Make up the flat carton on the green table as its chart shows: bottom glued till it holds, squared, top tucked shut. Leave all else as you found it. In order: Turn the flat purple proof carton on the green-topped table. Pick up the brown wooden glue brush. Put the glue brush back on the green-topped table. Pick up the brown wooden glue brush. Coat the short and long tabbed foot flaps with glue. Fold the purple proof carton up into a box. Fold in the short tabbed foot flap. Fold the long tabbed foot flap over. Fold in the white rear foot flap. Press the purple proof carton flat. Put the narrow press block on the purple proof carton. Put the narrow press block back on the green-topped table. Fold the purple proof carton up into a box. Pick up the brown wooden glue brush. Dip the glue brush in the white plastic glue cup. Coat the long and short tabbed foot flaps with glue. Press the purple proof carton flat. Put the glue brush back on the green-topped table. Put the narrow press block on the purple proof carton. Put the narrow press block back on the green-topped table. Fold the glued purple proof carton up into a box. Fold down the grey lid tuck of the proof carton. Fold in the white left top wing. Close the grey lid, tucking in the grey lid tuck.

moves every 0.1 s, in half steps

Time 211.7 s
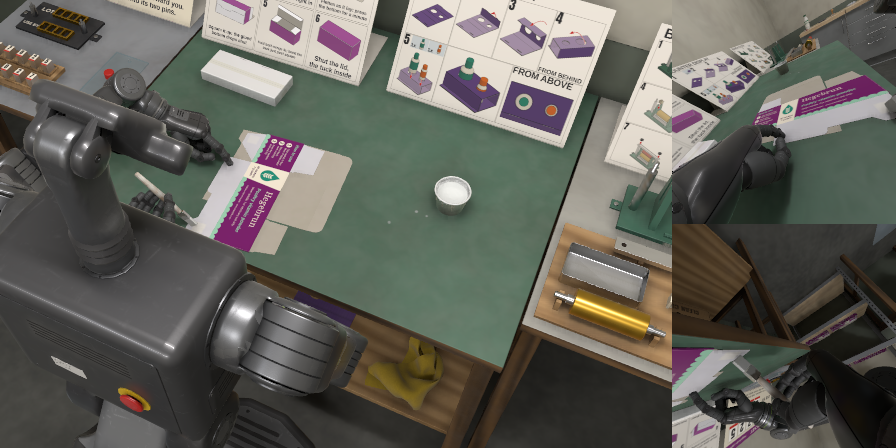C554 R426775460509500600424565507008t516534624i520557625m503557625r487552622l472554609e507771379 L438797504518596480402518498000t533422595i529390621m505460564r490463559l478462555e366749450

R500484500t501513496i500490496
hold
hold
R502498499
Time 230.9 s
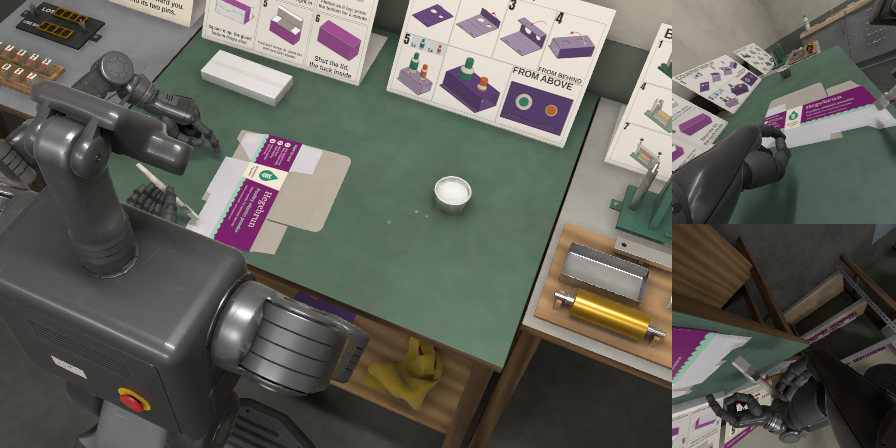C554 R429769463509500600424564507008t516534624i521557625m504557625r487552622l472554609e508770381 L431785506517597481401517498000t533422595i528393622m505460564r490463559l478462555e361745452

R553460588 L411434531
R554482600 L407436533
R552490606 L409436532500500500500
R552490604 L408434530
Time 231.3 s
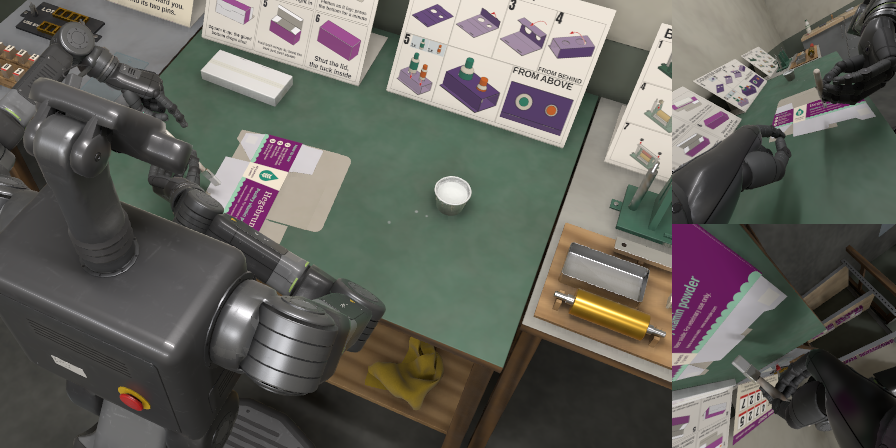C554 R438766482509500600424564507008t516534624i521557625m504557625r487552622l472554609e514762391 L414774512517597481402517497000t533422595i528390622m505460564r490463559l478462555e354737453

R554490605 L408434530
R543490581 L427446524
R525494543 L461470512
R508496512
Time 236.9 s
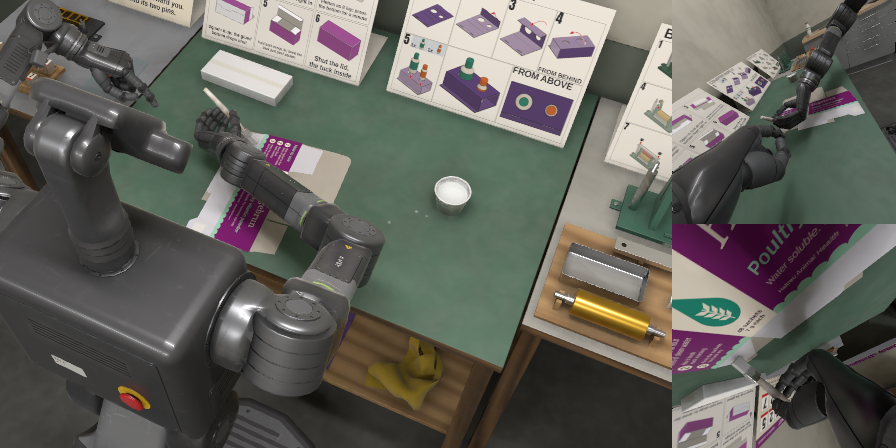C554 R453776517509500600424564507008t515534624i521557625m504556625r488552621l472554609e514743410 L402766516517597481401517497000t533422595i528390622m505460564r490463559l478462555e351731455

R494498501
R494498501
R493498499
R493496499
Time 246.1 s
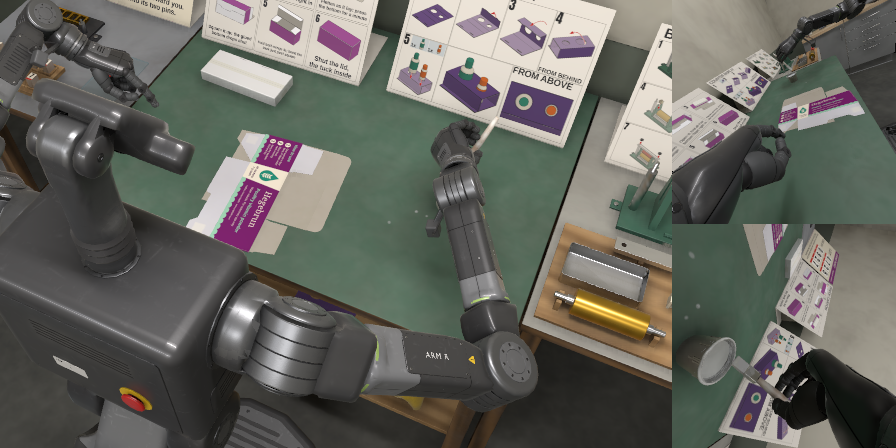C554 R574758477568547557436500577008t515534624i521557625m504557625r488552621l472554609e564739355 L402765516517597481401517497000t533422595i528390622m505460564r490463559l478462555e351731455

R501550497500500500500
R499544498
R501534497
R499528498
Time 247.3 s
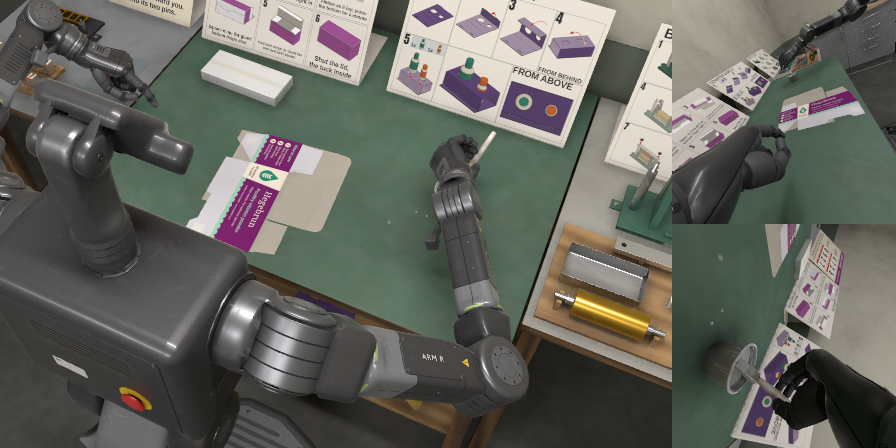C554 R575766477568547557436500577008t515534624i521557625m504557625r488552621l472554609e561743355 L402766516517597480401517497000t533422595i528390622m505460564r490463559l478462555e351731455

R496462495
R497464495
R498466496
R500478496
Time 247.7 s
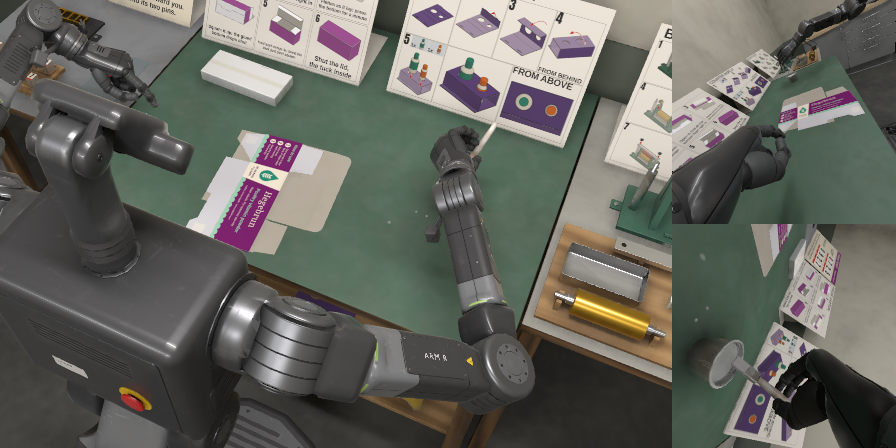C554 R574760477568547557436500577008t515534624i521557625m504557625r488552621l472554609e563740355 L402765516517597481401517497000t533422595i528390622m505460564r490463559l478462555e351731455

R499488498
R499496498
hold
hold
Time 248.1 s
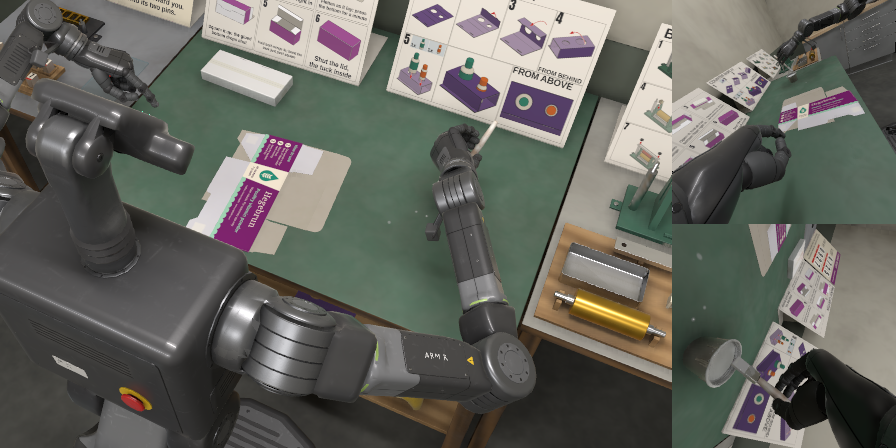C554 R574759477568547557436500577008t515534624i521557625m504557625r488552621l472554609e563740355 L402766516517597481401517497000t533422595i528390622m505460564r490463559l478462555e351731455

R501494497
R501472497
R493450499500498500500
R459454513500490491500
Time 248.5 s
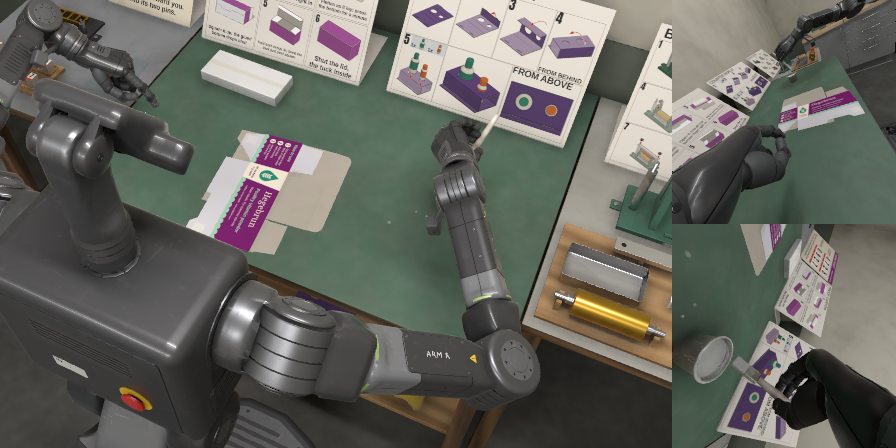C554 R573754477568547557435500576008t515534624i521557625m504557625r488552621l472554609e564738355 L402765516517597481401517497000t533422595i528390622m505460564r490463559l478462555e351731455

R420478527502480481500
R391498536504474476500
R387500536503472474500
R390500534503472474500
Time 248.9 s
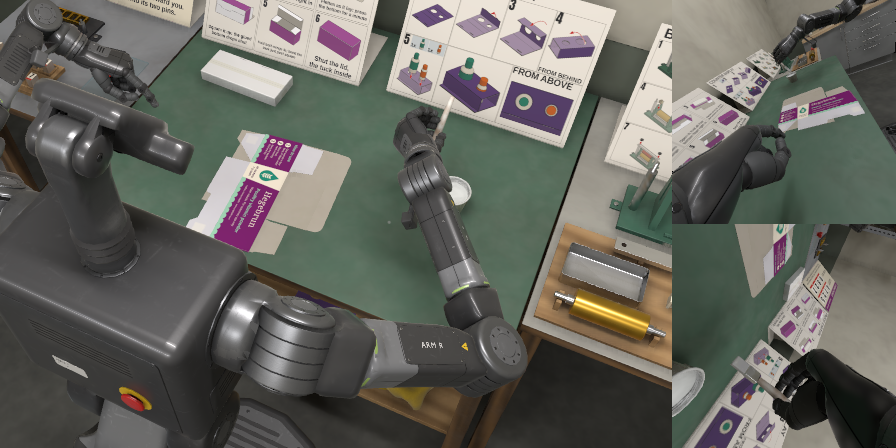C554 R554752484564535569425510565008t515534624i521557625m504557625r488552621l472554609e562740361 L402766516517597480401517497000t533422595i528390622m505460564r490463559l478462555e351731455

R389500533503472474500
R389502533504472476500
R388504531504472476500t502513496
R388504531503472474500
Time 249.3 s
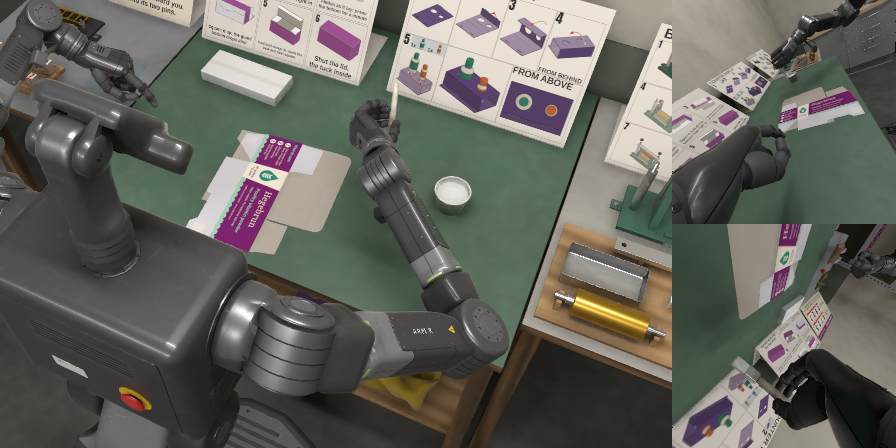C554 R532753491555523580417522551008t515534624i521557625m504557625r488552621l472554609e557743370 L402765516517597481401517497000t533422595i528390622m505460564r490463559l478462555e351731455

R388506531503472474500
R390506530503472474500
R391506527503472474500
R390506526503472474500
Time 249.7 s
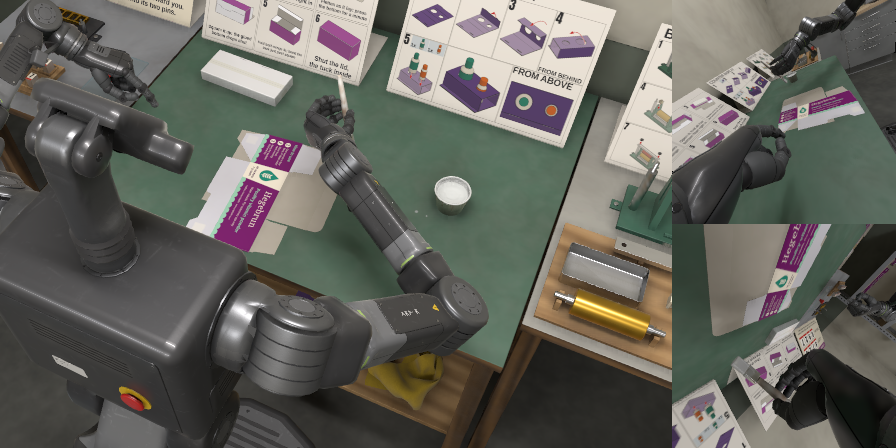C554 R510754498543513589414537536008t515534624i521557625m504557625r488552621l472554609e551744380 L402766516517597481401517497000t533422595i528390622m505460564r490463559l478462555e351731455

R390508526503472474500
R389510526503470474500
R390510526503470474500
R392510525503472474500e454488557
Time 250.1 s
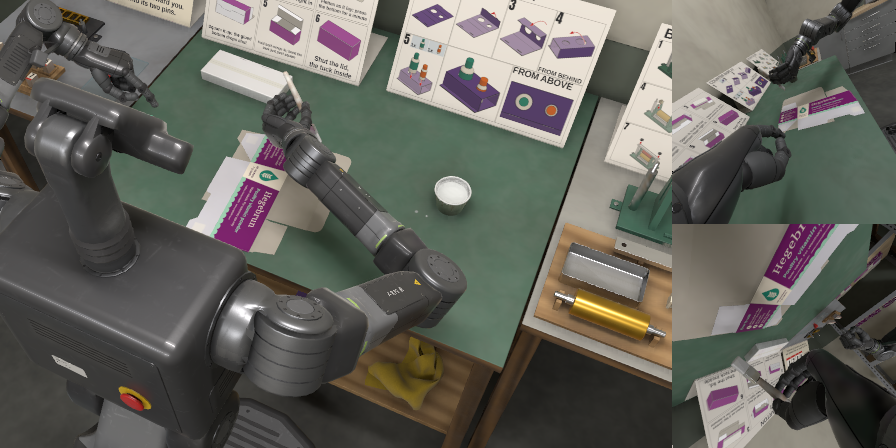C554 R489756504527505596417551521008t515534624i521557625m504557625r488552621l472554609e544742391 L402766516517597481401517497000t533422595i528390622m505460564r490463559l478462555e351731455

R391512523503472474500
R390520526502474477500
R395526530502478481500
R401538538501484488500
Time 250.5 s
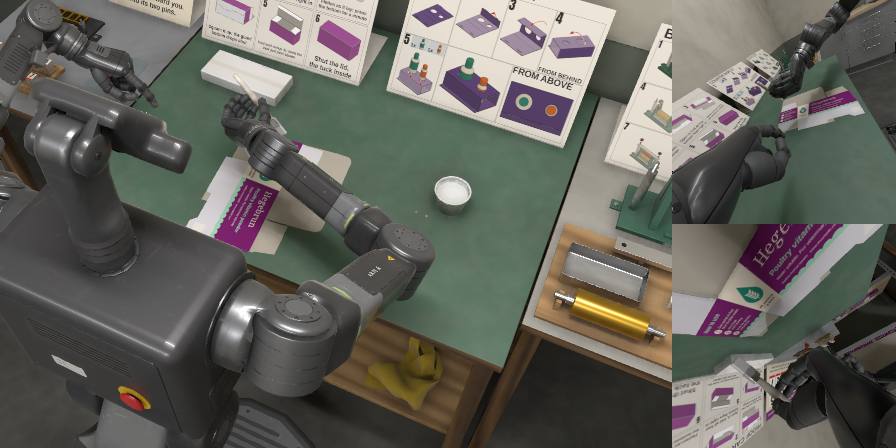C554 R467760510512500599423563509008t515534624i521557625m504557625r488552621l472554609e533740402 L402766516517597481401517497000t533422595i528390622m505460564r490463559l478462555e351731455

R411546542501490493500
R429550536
R449550524
R475544512e459506513
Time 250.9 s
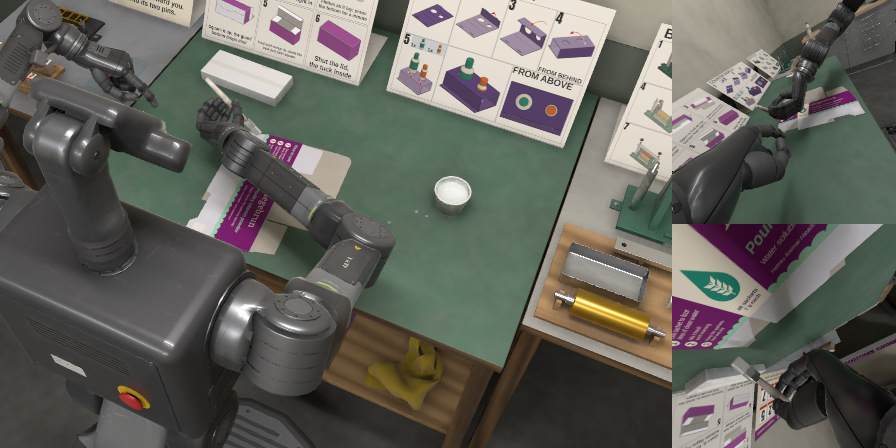C554 R454770517509500600424564507008t515534624i521557625m504557625r488552621l472554609e518742409 L402766516517597480401517497000t533422595i528390622m505460564r490463559l478462555e351731455

R493536503e480498509
R502522499e494494507
L501496497
hold
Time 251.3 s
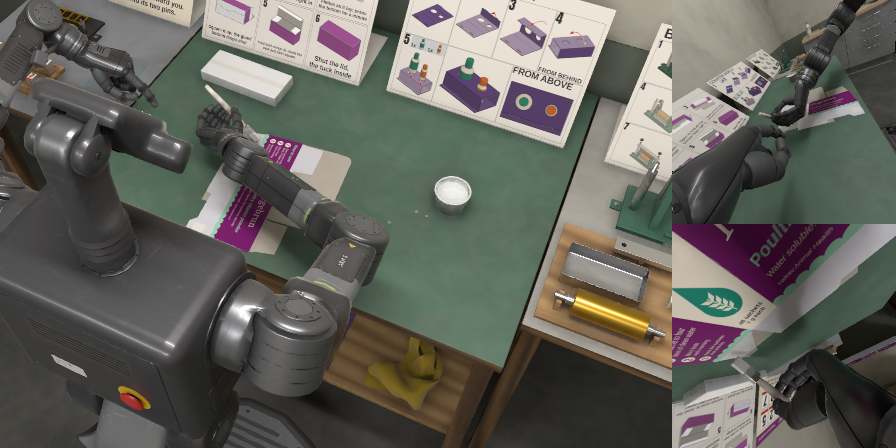C554 R454774517509500600424564507008t515534624i521557625m504557625r488552621l472554609e516742410 L402766516517597480401517497000t533422595i528390622m505460564r490463559l478462555e351731455

hold
hold
R501500497
R501504497
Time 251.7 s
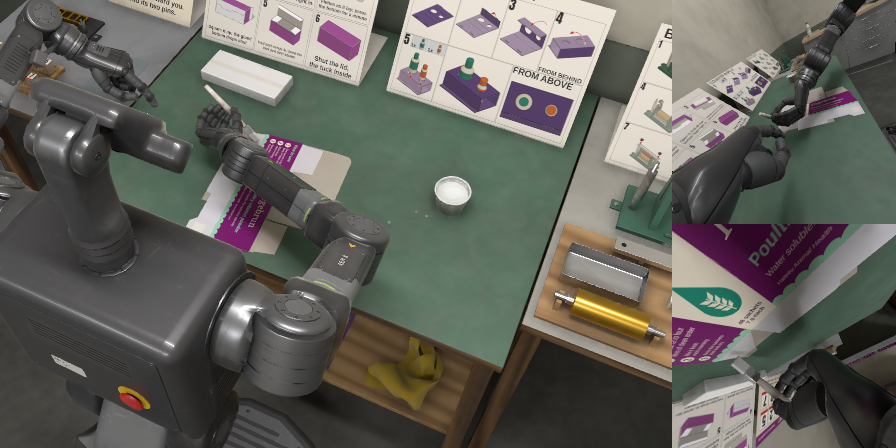C554 R454774517509500600424564507008t515534624i521557625m504557625r488552621l472554609e516742410 L402765516517597481401517497000t533422595i528390622m505460564r490463559l478462555e351731455

R501508497
R501508497
hold
hold
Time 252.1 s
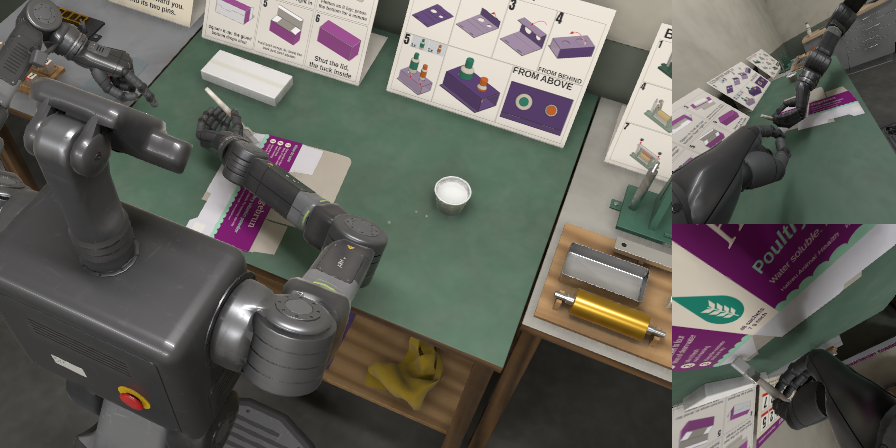C554 R454776517509500600424564507008t515534624i521557625m504557625r488552621l472554609e515743409 L402765516517597481401517497000t533422595i528390622m505460564r490463559l478462555e351731455

hold
R501500497
R501502497
R501502497
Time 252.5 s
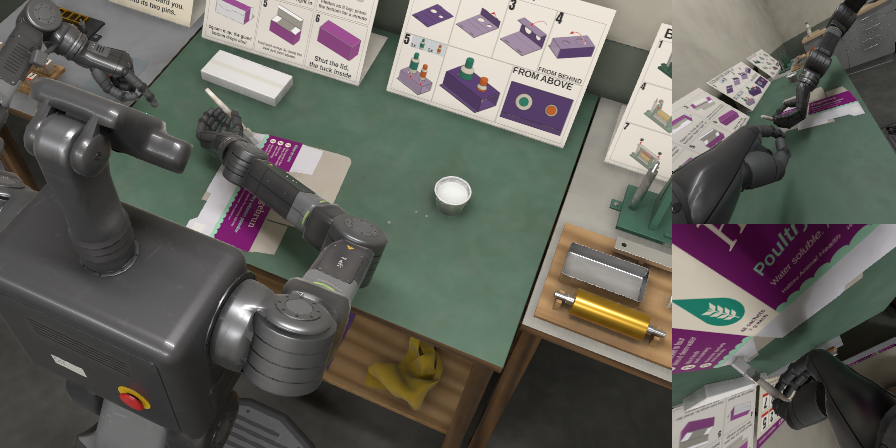C554 R454776517509500600424564507008t515534624i521557625m504557625r488552621l472554609e515743409 L402765516517597481401517497000t533422595i528390622m505460564r490463559l478462555e351731455

R501500497
hold
hold
hold
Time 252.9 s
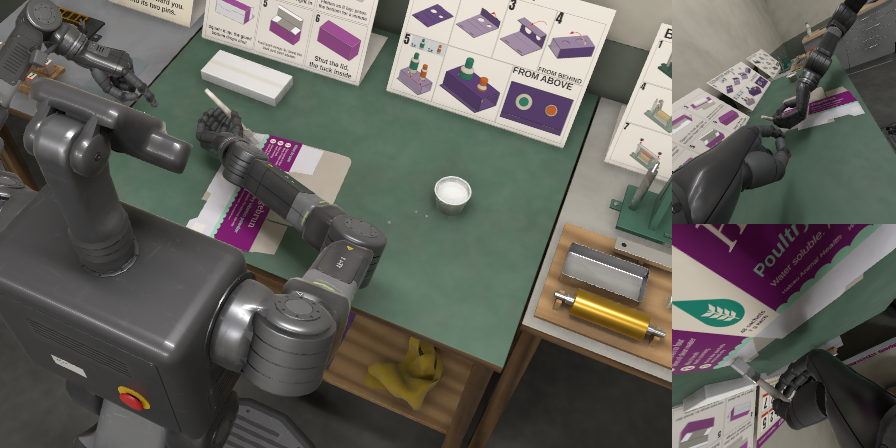C554 R454777517509500600424564507008t515534624i521557625m504557625r488552621l472554609e515743409 L402765516517597481401517497000t533422595i528390622m505460564r490463559l478462555e351731455

R501500497
R501502497t503513496m500498500
R501502497
hold
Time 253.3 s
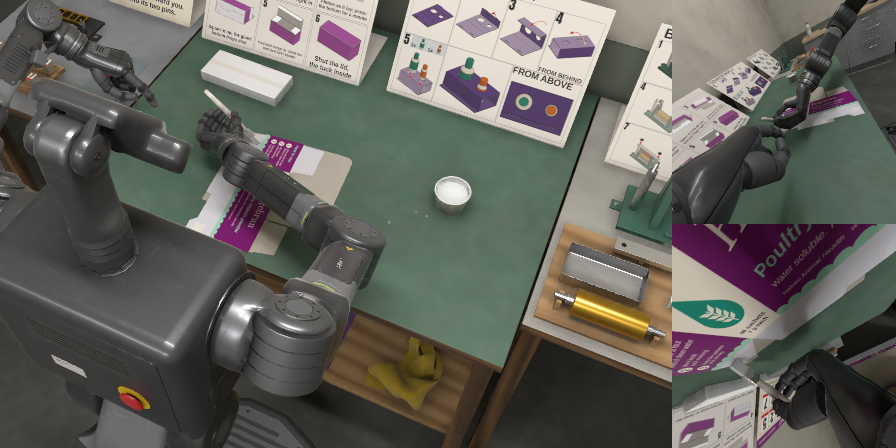C554 R454777517509500600424564507008t515534624i521557625m504557626r488553621l472554609e515744409 L402765516517597481401517497000t533422595i528390622m505460564r490463559l478462555e351731455

hold
R501498497
R497498499
R496498500
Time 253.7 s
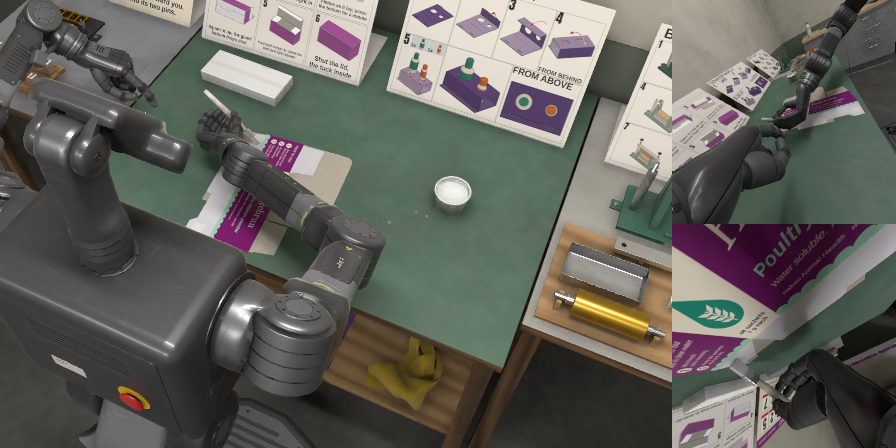C554 R453777517509500600424564507008t515534624i521557625m504557626r488553621l472554609e514744409 L402765516517597481401517497000t533422595i528390622m505460564r490463559l478462555e351731455

R496498500
R495498498
R495498498
R493496499t504514496i499491497m501497498
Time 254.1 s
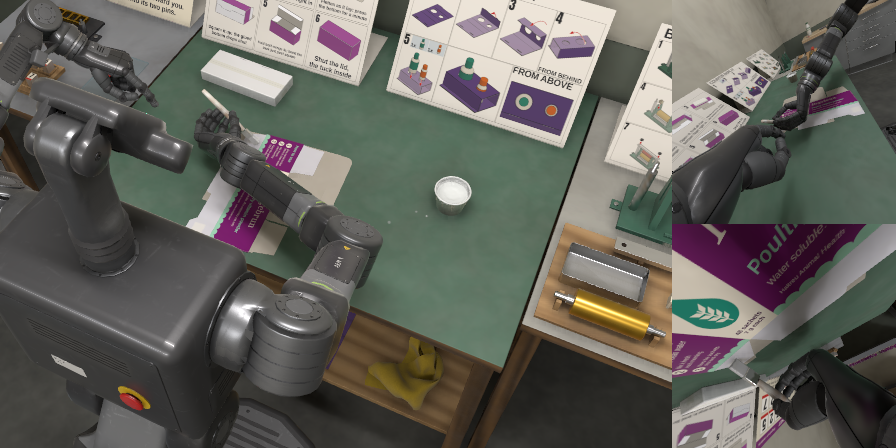C554 R452778518509500600424564507008t515534624i521557625m504557626r488553621l472554609e513744409 L402765516517597481401517497000t533422595i528390622m505460564r490463559l478462555e351731455

R494496501
R493496499
R496498500
R496498500
